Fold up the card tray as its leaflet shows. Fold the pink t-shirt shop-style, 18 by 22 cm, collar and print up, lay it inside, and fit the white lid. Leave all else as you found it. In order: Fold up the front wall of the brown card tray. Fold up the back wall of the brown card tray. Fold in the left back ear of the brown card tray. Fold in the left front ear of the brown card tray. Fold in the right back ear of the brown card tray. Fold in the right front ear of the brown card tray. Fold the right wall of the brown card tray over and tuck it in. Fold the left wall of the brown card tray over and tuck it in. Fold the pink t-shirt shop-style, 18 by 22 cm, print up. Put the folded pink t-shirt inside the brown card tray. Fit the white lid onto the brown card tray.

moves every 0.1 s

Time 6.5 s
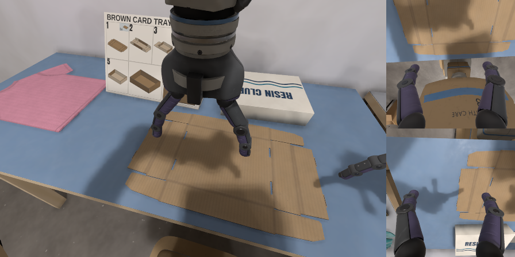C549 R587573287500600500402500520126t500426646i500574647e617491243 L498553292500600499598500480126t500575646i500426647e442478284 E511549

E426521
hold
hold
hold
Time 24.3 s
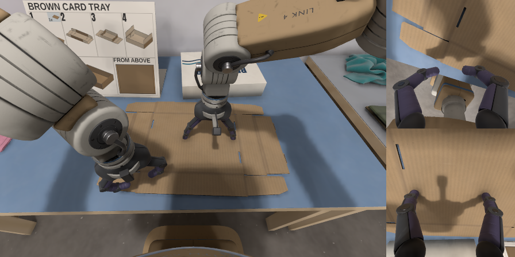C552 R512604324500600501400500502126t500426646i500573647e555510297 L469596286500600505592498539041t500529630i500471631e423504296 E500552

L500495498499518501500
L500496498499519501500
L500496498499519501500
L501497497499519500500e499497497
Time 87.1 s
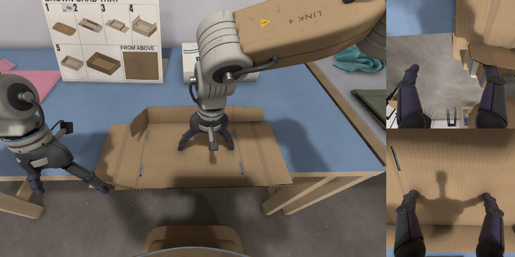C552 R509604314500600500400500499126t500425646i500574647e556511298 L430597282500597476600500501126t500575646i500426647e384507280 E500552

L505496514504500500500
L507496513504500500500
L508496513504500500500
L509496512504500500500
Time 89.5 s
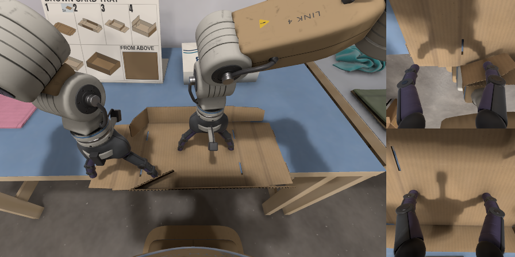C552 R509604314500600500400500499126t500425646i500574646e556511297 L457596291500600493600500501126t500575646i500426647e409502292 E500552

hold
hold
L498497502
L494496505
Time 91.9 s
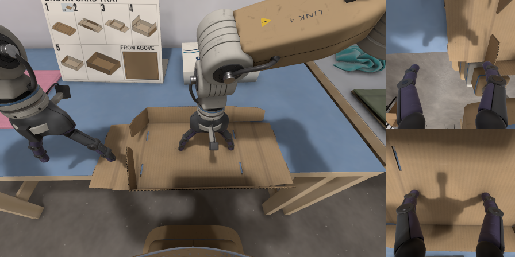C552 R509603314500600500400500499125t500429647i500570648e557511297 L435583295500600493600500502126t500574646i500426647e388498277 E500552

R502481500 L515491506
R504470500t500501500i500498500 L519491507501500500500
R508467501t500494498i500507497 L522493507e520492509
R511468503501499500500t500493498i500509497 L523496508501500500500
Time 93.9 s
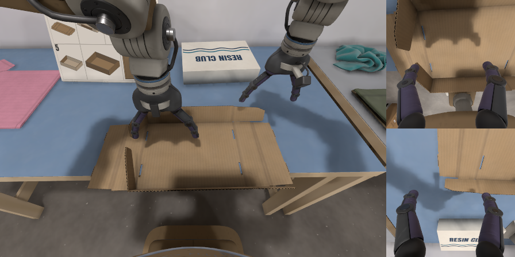C552 R555581342500600509400500498126t500425646i500574647e584498290 L483584310500600499600500502126t500574646i500426647e433496291 E500552

R525508518504500500500 L513515502501500500500
R524509518504500500500 L510518501e514510505
R519513514 L507520499
R515518510502500499500e505518508 L504523499
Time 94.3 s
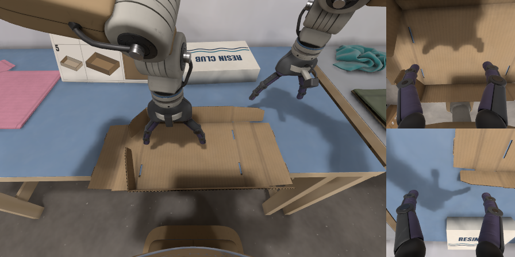C552 R565587349500599512400500498126t500425646i500574647e588502291 L488593311499600500600501502126t500574646i500426647e439501293 E500552

R508524506e506524510 L502524499
R503527502e506524509 L500523499
R500523500501501500500 L499518499
R499517498 L499512498
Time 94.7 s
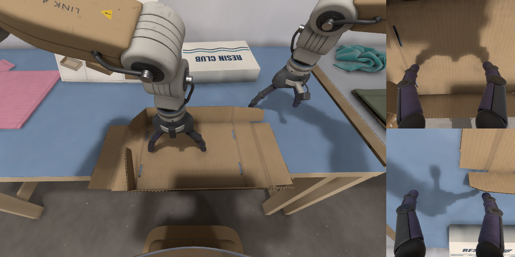C552 R567598350500599513400500499126t500425646i500574647e591511294 L488602311500600500600500502126t500574646i500426647e441507296 E500552

R499508498 L499506498
hold
hold
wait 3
R497498498 L497499499
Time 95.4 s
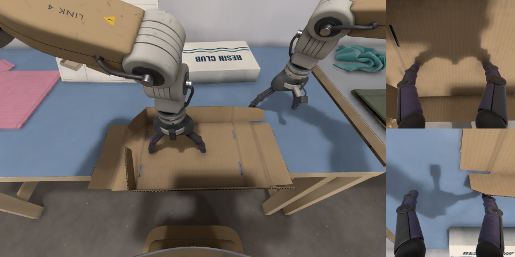C552 R567599350500599514400500499126t500425646i500574647e591512295 L488603311500600500600500502126t500574646i500426647e441508297 E500552

hold
hold
R499499499
hold
hold
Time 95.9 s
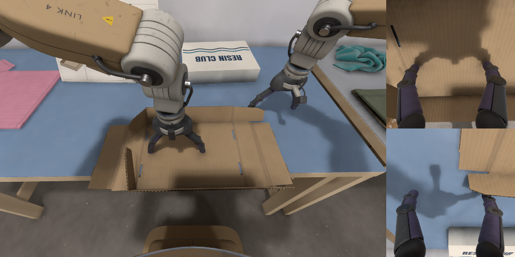C552 R566600350500599514400500499126t500425646i500574647e591512295 L488603311500600500600500502126t500574646i500426647e441508297 E500552

L499501499
L499504499
L499505499
L499506499
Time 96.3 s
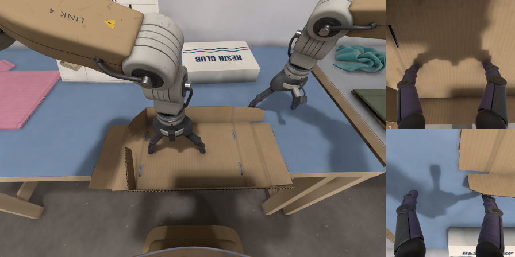C552 R566600351500599514400500499126t500425646i500574647e591512295 L488604311500600500600500502126t500575645i500425646e441509297 E500552

L499507499
Lt500500501
Li500502501
hold
L499506499
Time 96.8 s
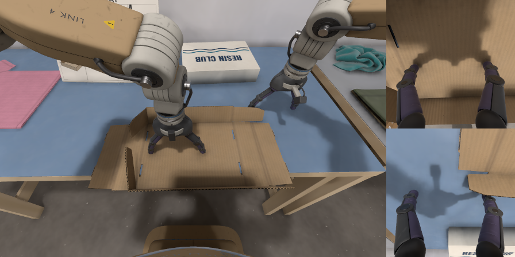C552 R566600351500599514400500499126t500425646i500574647e591513296 L488604311500600500600500502126t500575646i500425646e440509298 E500552

Lt500499500
Li500503501
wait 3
R500497496 Li500504502
R501496493
R502494489500499500500
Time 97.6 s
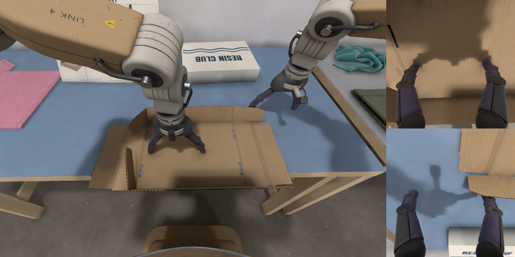C552 R567599350500599514400500498126t500425646i500574647e592512295 L488604311500600500600500502126t500575646i500425646e441509297 E500552

R502493486 Lt500498501
R501493485 Li500505502
R499493485
R498493485i500500499
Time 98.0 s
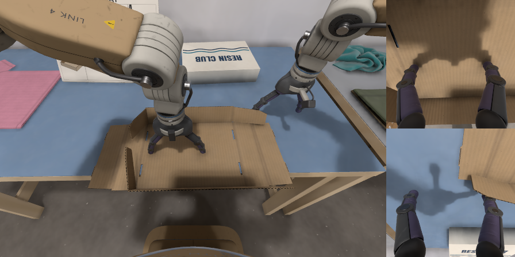C552 R567597344500599514400500498126t500425646i500574647e597510292 L488604311500600500600500502126t500575646i500425646e441509298 E500552

R496493485 Li500505503
R494494486 Li500506503
R493494486
R492494487
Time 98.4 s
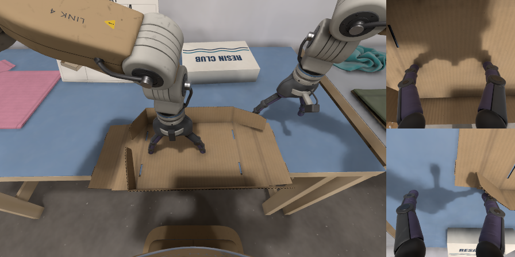C552 R565595338500599514400500498126t500425646i500573646e599508290 L488604311500600500600500502126t500575646i500425647e441509298 E500552

R490495488
R489496489i500501500
R488496490 Li500507502
R487496490 Lt500497501
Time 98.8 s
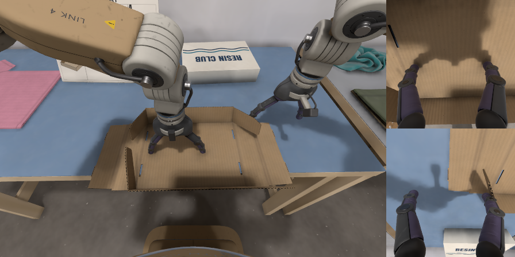C552 R561593334500599514400500498126t500425646i500574646e599507290 L488604312500600500600500502126t500575646i500425647e441509298 E500552

R486497491 Lt500497502
R486497492e492496502
R486498493e492496502 Li500507503
R486498493e493498502
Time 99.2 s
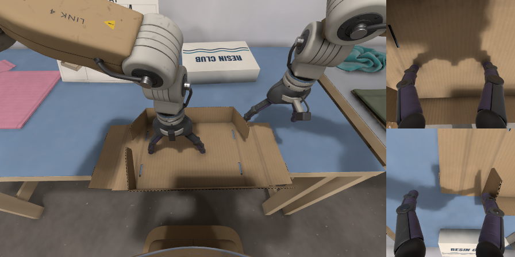C552 R555593331500599514400501498126t500425646i500573647e596505291 L488605312500600500600500502126t500575646i500425646e441509298 E500552

R485499494e491499503 L499507499
R484500497i500502500 Li500508503
R484500500 Lt500497501
R485501502 L499506499
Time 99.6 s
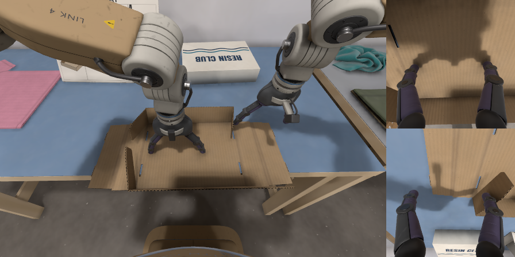C552 R549593329500599514400501498126t500425646i500574647e591505292 L488604312500600500600500502126t500575646i500425646e441509298 E500552

R485501503
R486502504i500501499 Lt500496501i500508503
R487502505
R487502506
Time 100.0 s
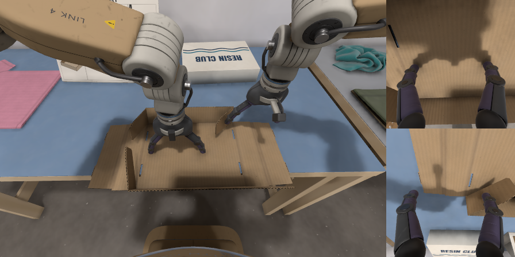C552 R543594331500599513400501498126t500425646i500574647e586506295 L488604312500600500600500502126t500575646i500425646e441509298 E500552

R488503507 Li500509503
R491503506 L499507499
R494501505
R496500502 Lt500495502
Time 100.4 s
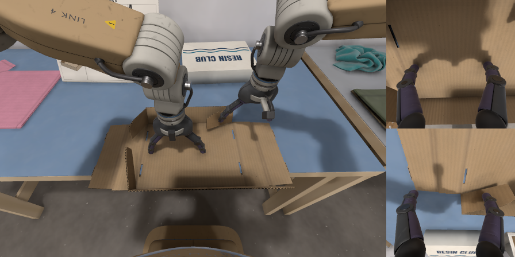C552 R539595334500599513400500498126t500425646i500574646e581508296 L488604312500600500600500502126t500575646i500425646e441509298 E500552

hold
hold
Li500510504
Lt500494502
Ri500500499
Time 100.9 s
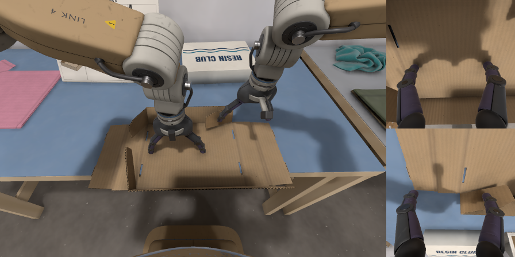C552 R539596335500599514400500498126t500425646i500575646e581508296 L488604312500600500600500502126t500575646i500425646e441509298 E500552

Ri500499500
hold
R500499500 Li500511504
Lt500494503
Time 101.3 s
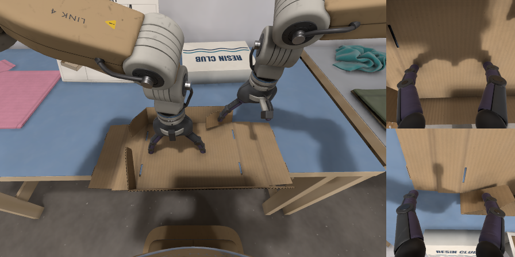C552 R539596335500599514400500498126t500425646i500574646e581508296 L488604312500600500600500502126t500575645i500425646e441509298 E500552

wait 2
Li500511504
hold
R502498498i500500501 Li500512504
R505497494 Lt500493502
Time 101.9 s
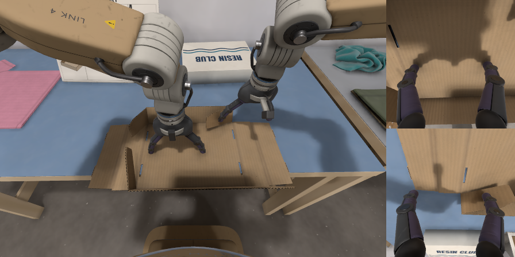C552 R540595334500599514400500498126t500425646i500574647e581508296 L488604312500600500600500502126t500575646i500425646e441509298 E500552

R510495491500501501500
R516494489 L499506499
R519494489
R521494491 L499507499
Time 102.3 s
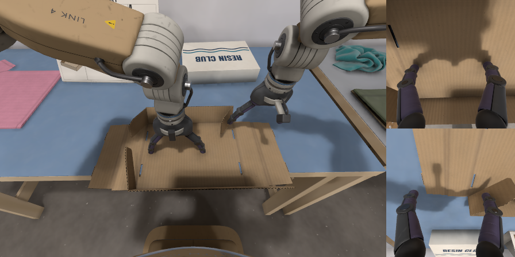C552 R547594330499599514400499498126t500425646i500574647e589506294 L488604312500600500600500502126t500575646i500425646e441509298 E500552

R522495496 Li500513504
R523497501i500500499e516498493 Lt500493503
R522497502e513498493
R521495502498500499500
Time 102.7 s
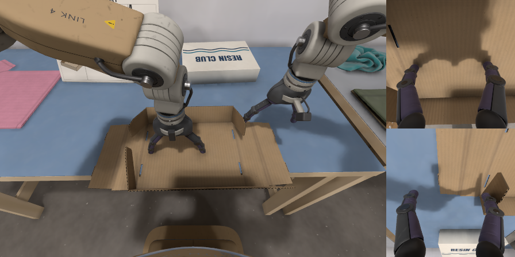C552 R557592330499599513400499498126t500425646i500573647e597505290 L488604312500600500600500502126t500575646i500425646e441509298 E500552

R519491499496500499500 Lt500492503
R519488494495500500500
R516488488494500500500
R511491483494500499500
